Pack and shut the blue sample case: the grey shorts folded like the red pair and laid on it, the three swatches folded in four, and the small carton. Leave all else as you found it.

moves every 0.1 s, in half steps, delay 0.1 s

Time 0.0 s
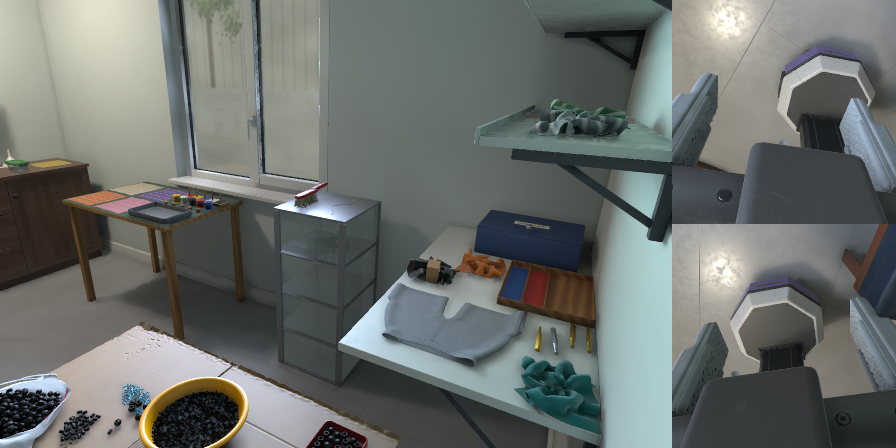C519 R169604502500600500488500401094e095545463 L164605615500600500488500401094e093544658

hold
B501500503
B505500511
L500500500 B511500524
B516501537
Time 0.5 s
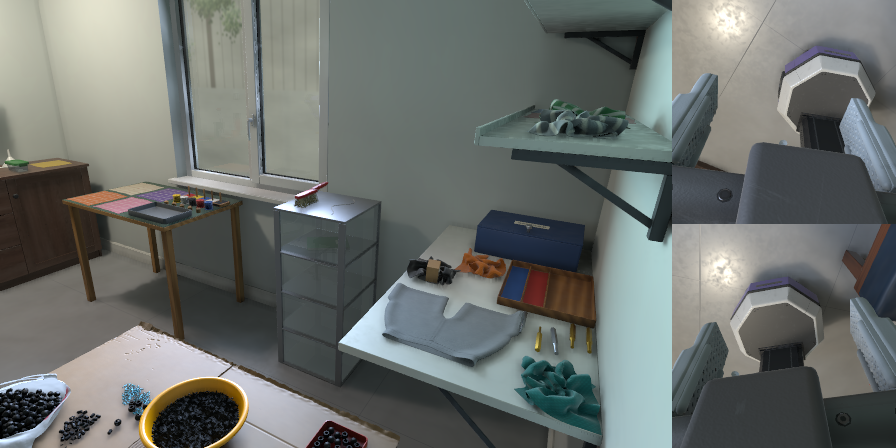C519 R171604504500600500489500401094e096545463 L164604617500600500489500401094e092544658

R505502505 L504504505 B521501549
B525501558
L499500504 B530502566
R501500502e503506497 B533502574
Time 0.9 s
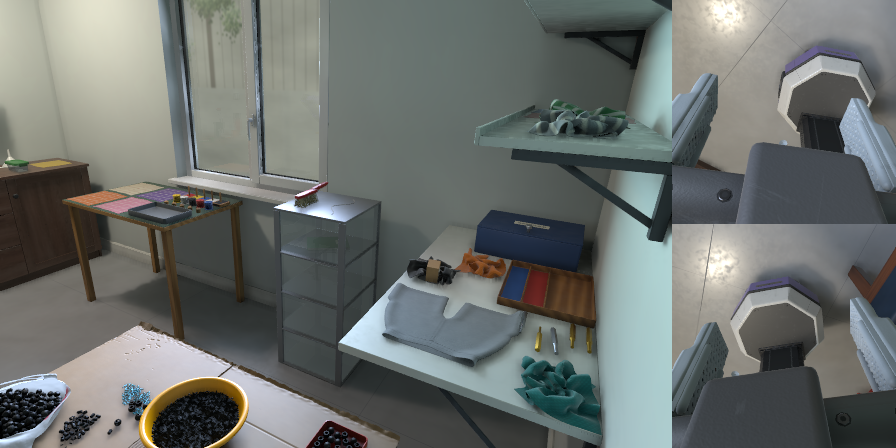C519 R185604524500600500503500400094e115545472 L163605634500600500503500400094e086544665

Re503508497 B535503580
L501502502 B536503582
R499500502 L499500502 B537503584
B537503582
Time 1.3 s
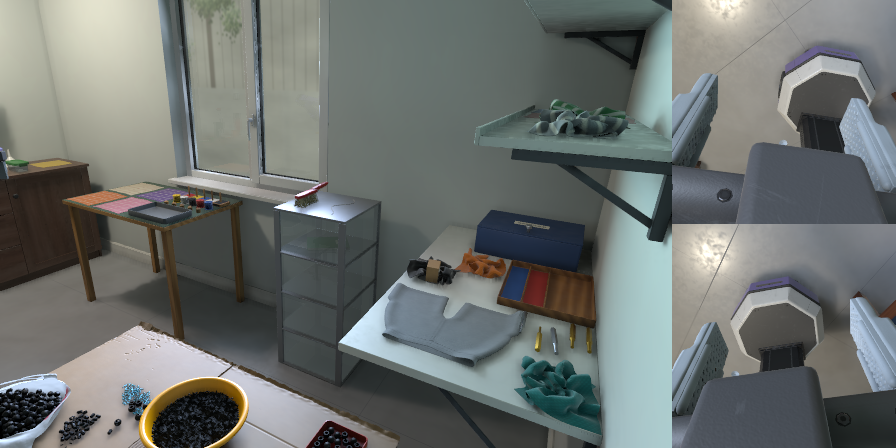C519 R202604560500600500526500403094e145546491 L155605662500600500526500403094e074544674

B536503582
B534503578
B532502572
B529502563
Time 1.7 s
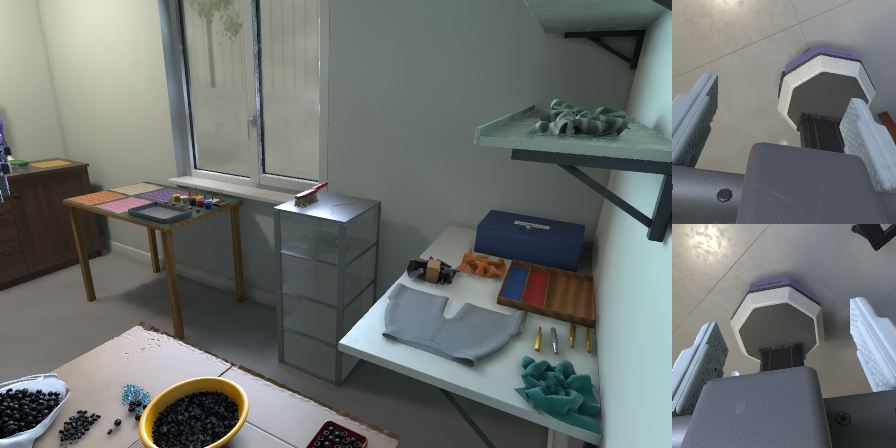C519 R210604598500600500547500412094e170546519 L141605687500600500547500412094e059544680

B525502555
B520501546
R499498496 B515501533
L501498496 B509501521
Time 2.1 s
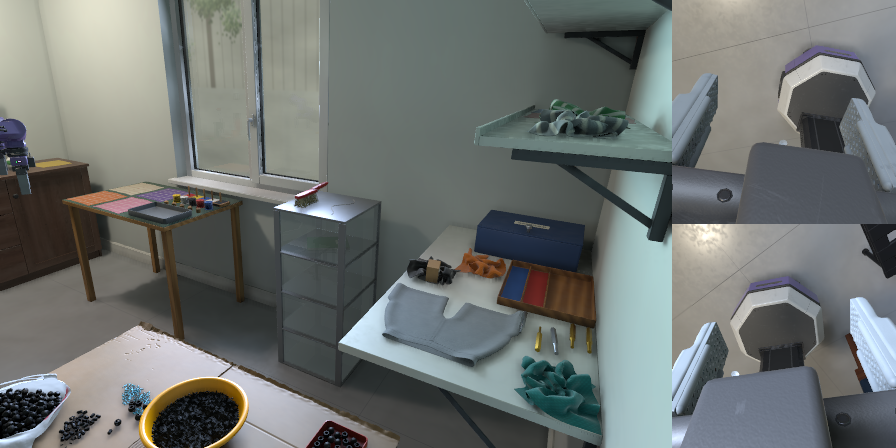C519 R211604622500600500559500419094e184546542 L131605701500600500559500419094e049544683

R500498494 B504501510
R502498493e496492499 L503498495 B506501503
B514501500
B526501500
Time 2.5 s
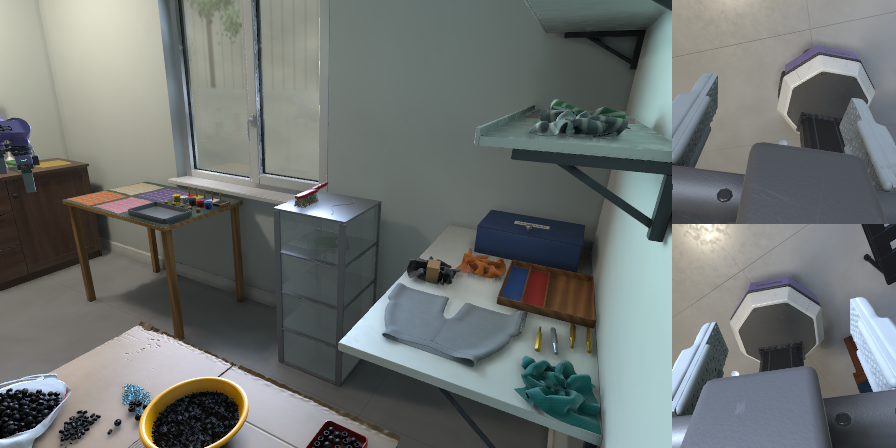C519 R211603628500600500562500421094e187546547 L128604704500600500562500421094e047544683

R504506507 B537500498
B548500496
B556500496
B563500498
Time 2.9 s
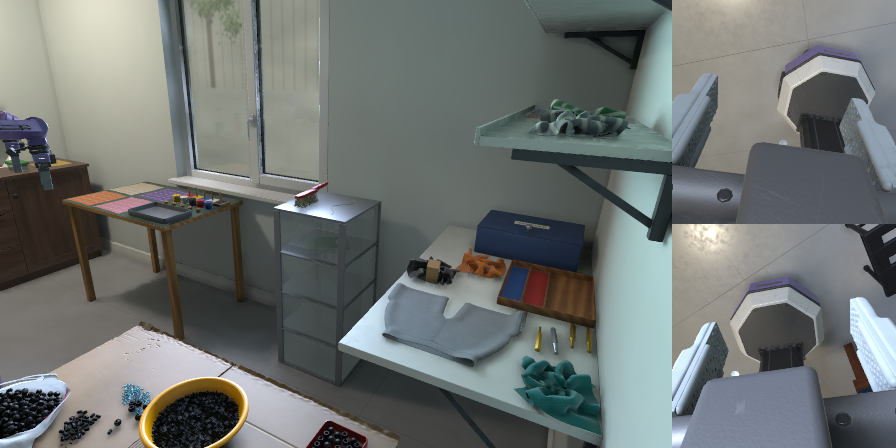C519 R224604638500600500562500421094e198545556 L140605714500600500562500421094e057544692

B568500497
B571500497
B573500498
B572500498
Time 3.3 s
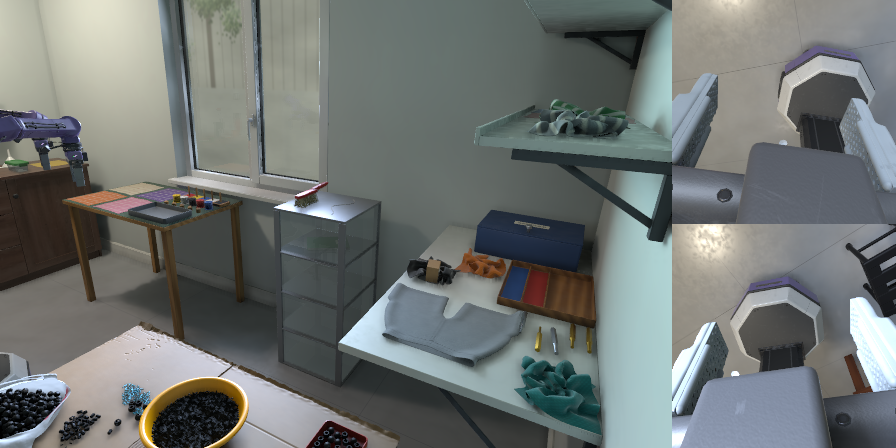C519 R246604655500600500562500421094e219545572 L162605731500600500562500421094e078544708

B570500498
B566499498
B560499498
B552499499
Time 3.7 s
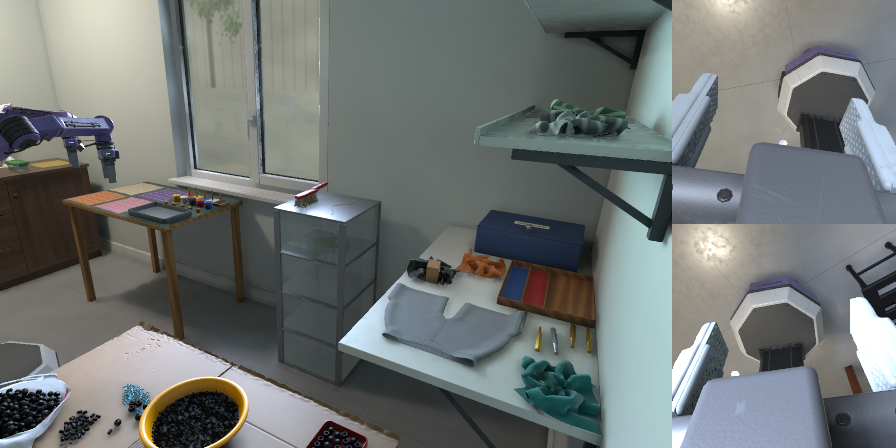C519 R268604672500600500561500421094e241545590 L185605748500600500561500421094e101544726

B543500501
B533500501
B522500500
B511500499
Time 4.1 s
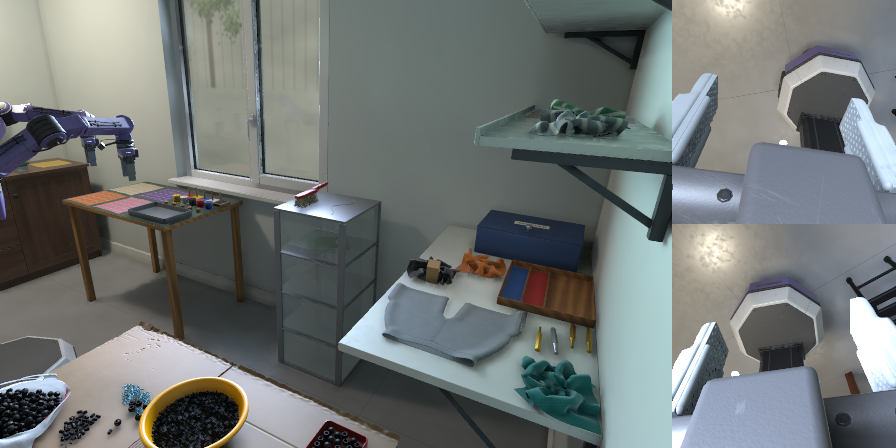C519 R281604682500600500562500421094e255545601 L198605758500600500561500421094e116544737

hold
hold
hold
hold
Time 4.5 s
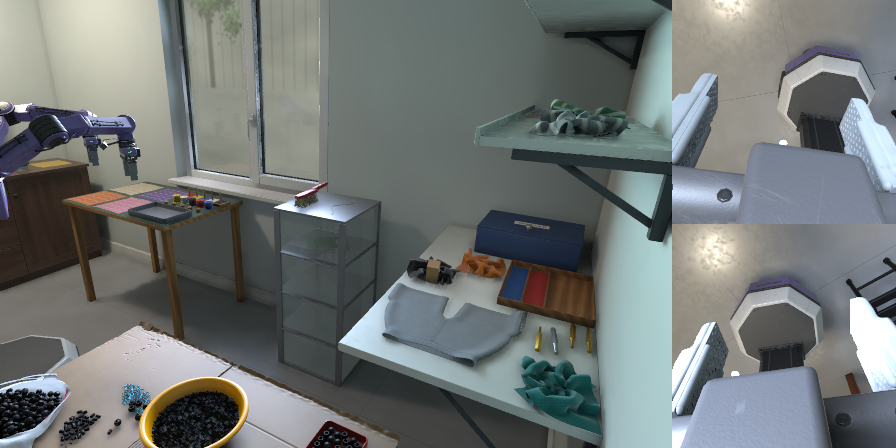C519 R282604682500600500561500421094e257545602 L199605758500600500561500421094e118544739

hold
hold
hold
hold
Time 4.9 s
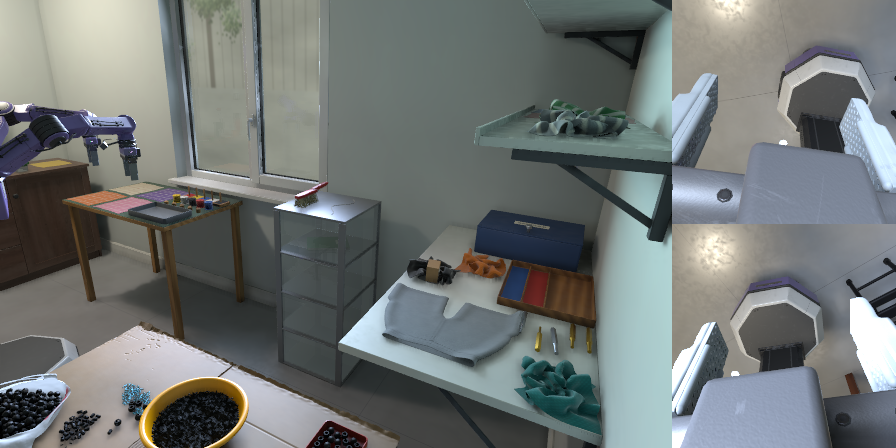C519 R282604683500600500561500421094e257545602 L199605759500600500561500421094e118544739

B501500499
B505500496
B511500490
B519500484
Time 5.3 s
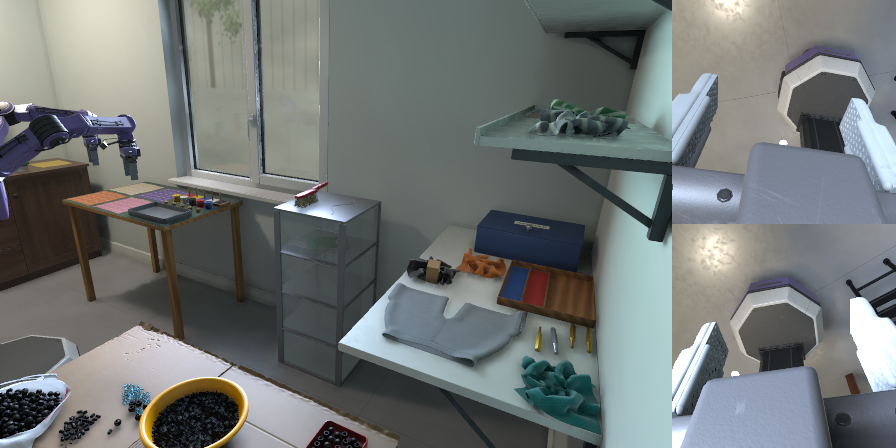C519 R283604683500600500561500421094e258545602 L200605759500600500561500421094e119544739

B526499477
L506502500 B533499471
R504502499 B539499465
B546498463
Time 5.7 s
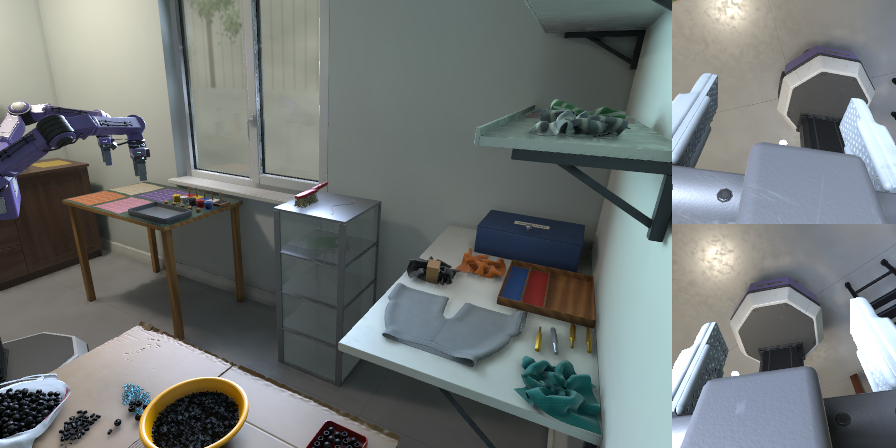C519 R296604680500600500556500417094e264545602 L218605762500600500556500417094e133544746

B552498457
R504502499 B557497453
B561497450
L504500499 B566497446
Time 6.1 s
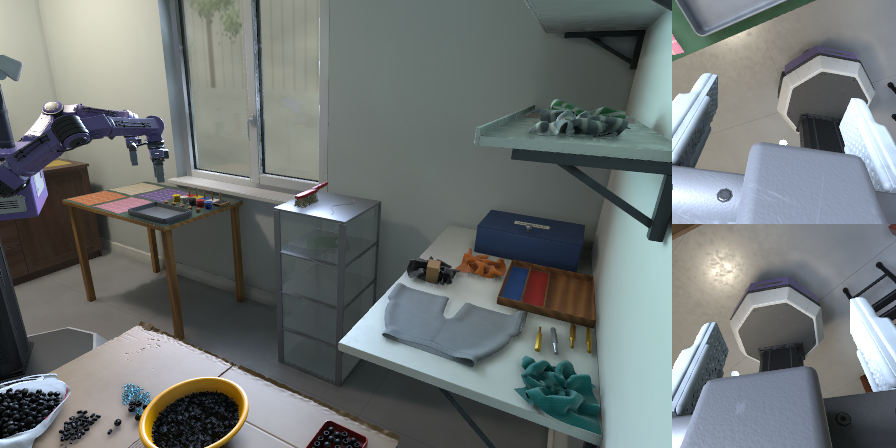C519 R319604674500600500545500411094e278545600 L253605764500600500545500411094e164544759

B570496444
B573496440
B575495438
B577495438
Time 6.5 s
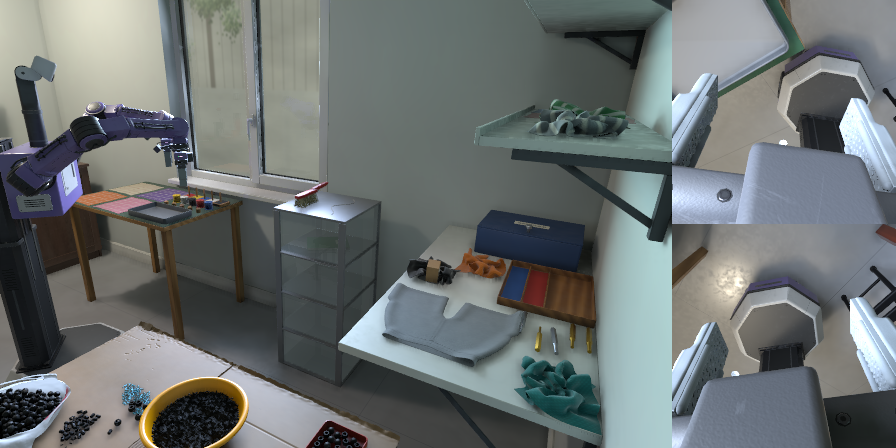C519 R345604663500600500532500405094e296545594 L293605762500600500532500405094e210544770

B579495436
B579495437
B579495437
B578495436
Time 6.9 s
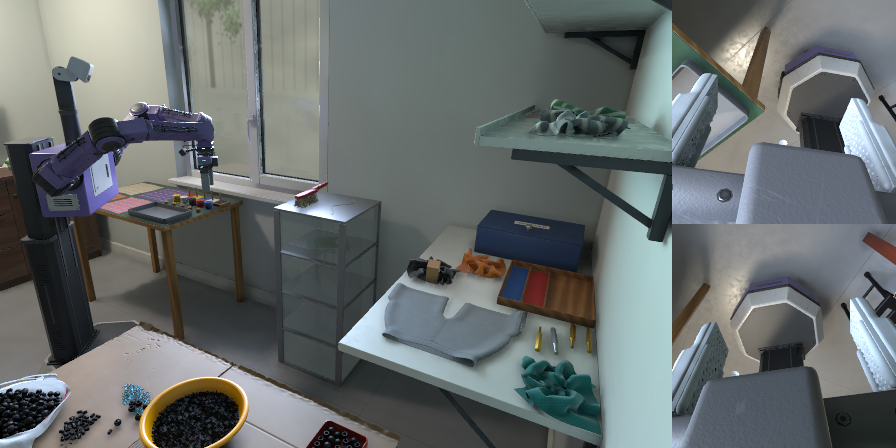C519 R380604641500600500512500401094e315545585 L349605749500600500512500401094e262543773

B576495439
B574495440
B571496443
B568496446
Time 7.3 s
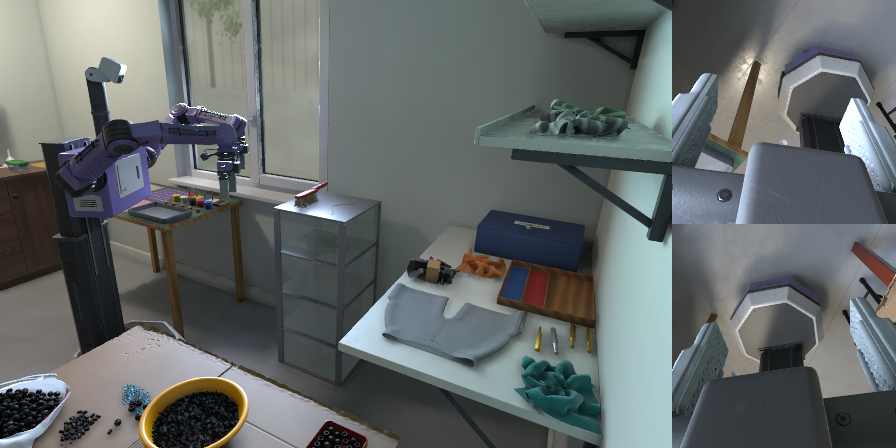C519 R406604616500600500494500400094e332545573 L394605728500600500494500400094e313543767

B564496448
B560497451
B555497457
B549498462
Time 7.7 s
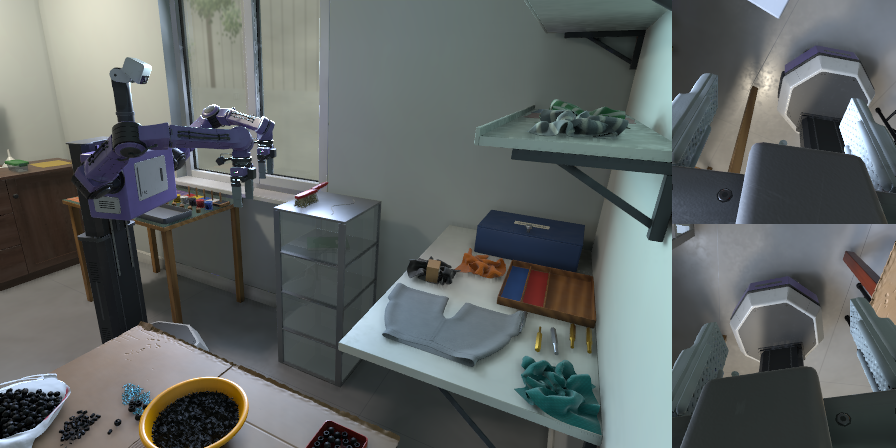C519 R424604593500600500480500402094e345545560 L428605705500600500480500402094e355543755

B543498465
B536498471
L497498503 B529499476
R498498501 B523499484
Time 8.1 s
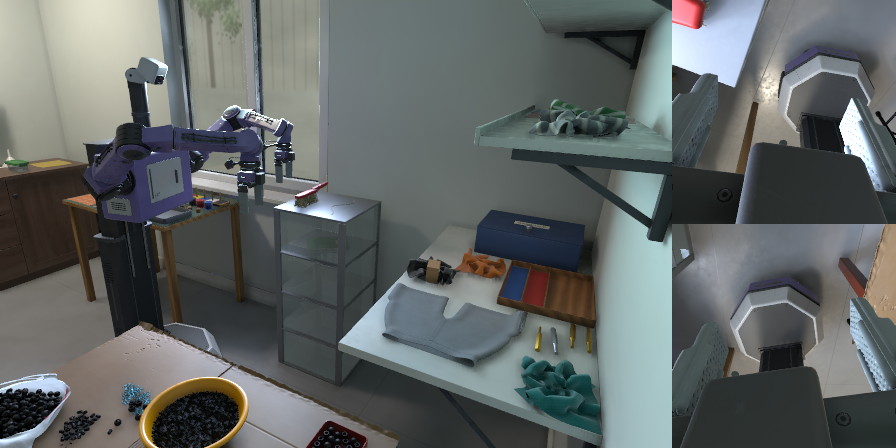C519 R433604575500600500470500405094e352545551 L449605687500600500470500405094e383543743

R497498505 L495498505 B516499490
B509499493
B504499497
R496496501 B507499497
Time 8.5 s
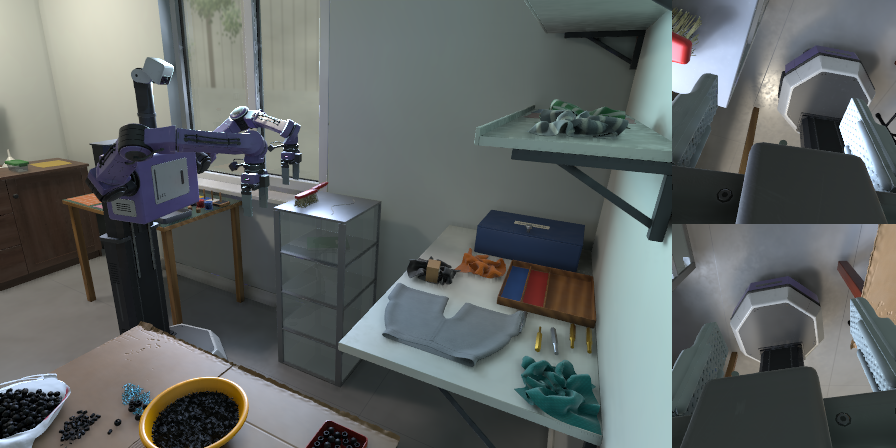C519 R437604571500600500468500405094e356545547 L455605682500600500468500405094e393544739

B515499495
B525499493
B534499495
B543499496
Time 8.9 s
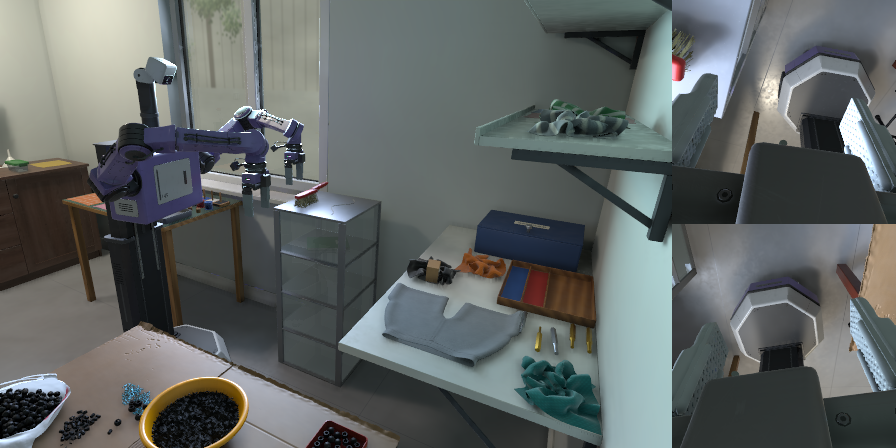C519 R439603567501600500466500406094e359545544 L459604678501600500466500406094e400544735

B550500495
B556500494
B561500492
B567500488
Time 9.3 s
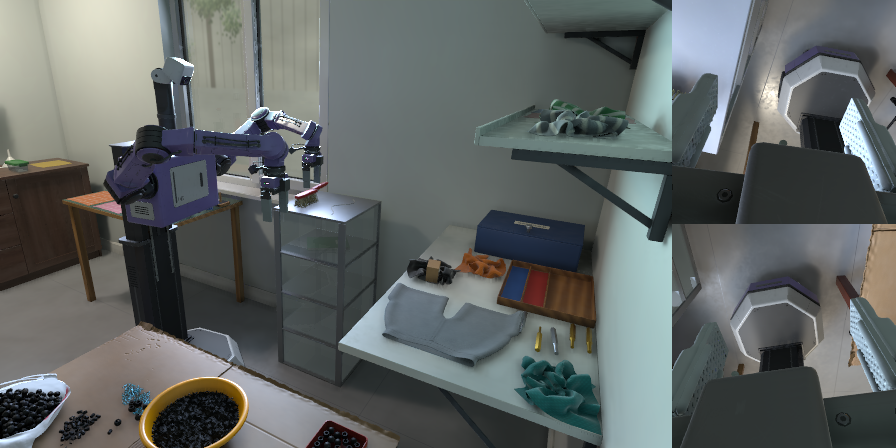C519 R458604555500600500463500407094e374545536 L482605665500600500463500407094e420544726

B571500487
B574500486
B576500484
B577499483
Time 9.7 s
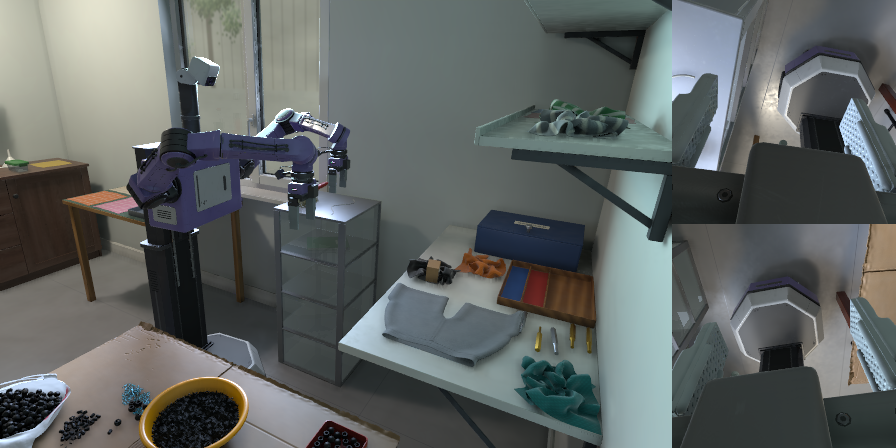C519 R481604538500600500459500409094e395545524 L510605647500600500459500409094e450544712

B576499482
B575499483
B573500485
B570500485
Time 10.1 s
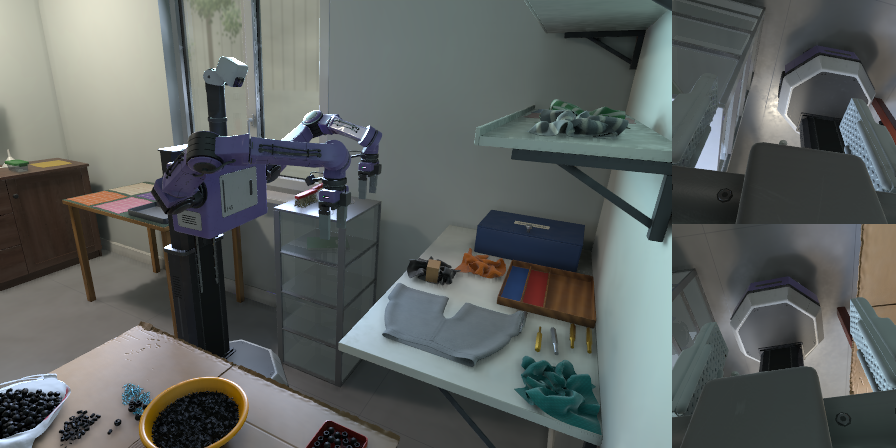C519 R504604519500600500455500411094e418545509 L538605627500600500455500411094e481544694

B565500484
B559499484
B553500486
B546500489
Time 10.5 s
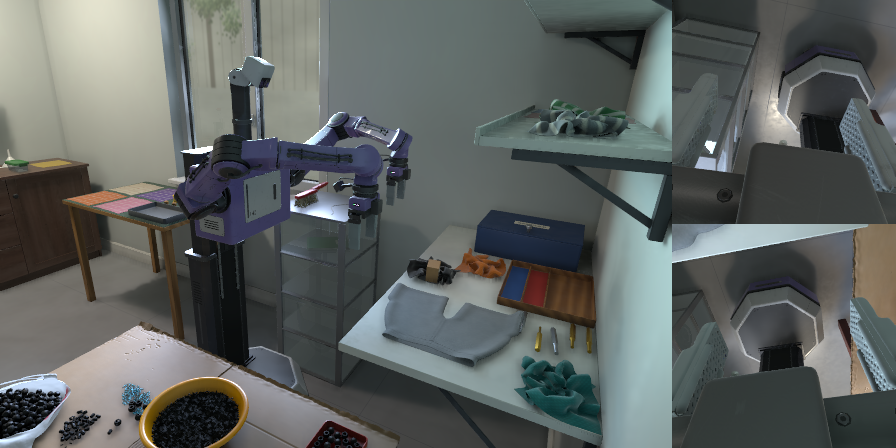C519 R523604503500600500451500413094e437545496 L561605609500600500451500413094e508544678

B539500491
B530500491
B522500494
B512500496
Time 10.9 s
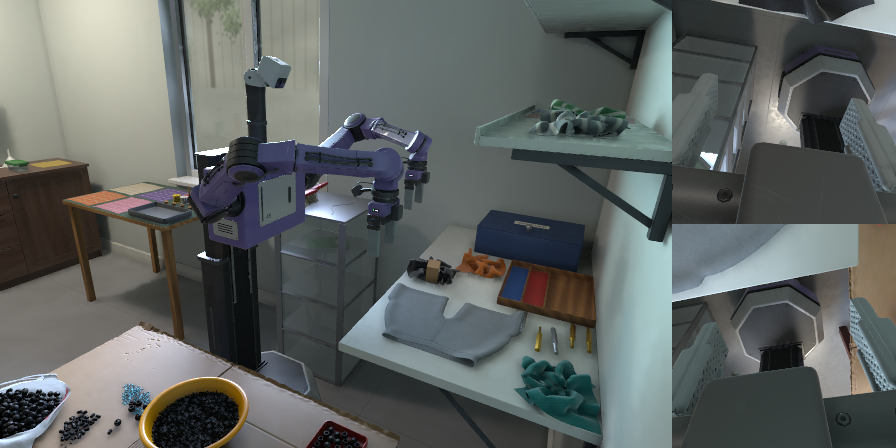C519 R534604493500600500449500414094e449545487 L574605598500600500449500414094e524544667

hold
hold
hold
hold
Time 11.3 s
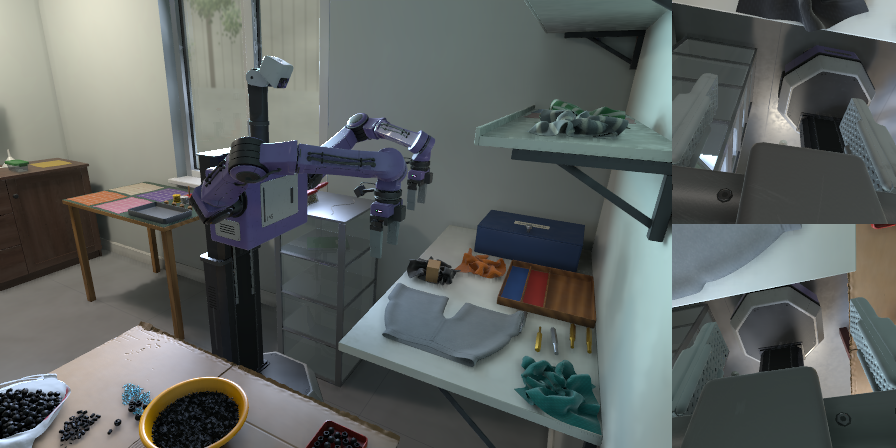C519 R534604492500600500449500414094e451545485 L575605597500600500449500414094e527544665

hold
hold
hold
hold
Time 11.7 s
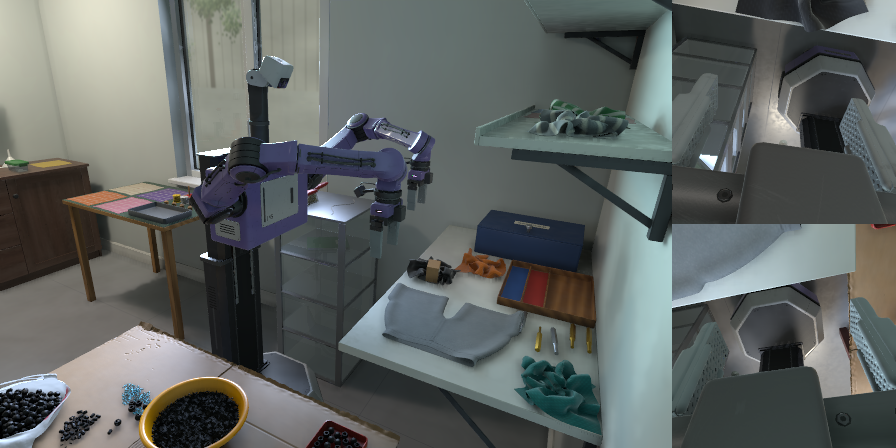C519 R535604491500600500449500414094e450545485 L576605596500600500448500414094e527544665

L533496514499492498500
L568492527498486494500
L595490536498480492500
L598490539498480492500
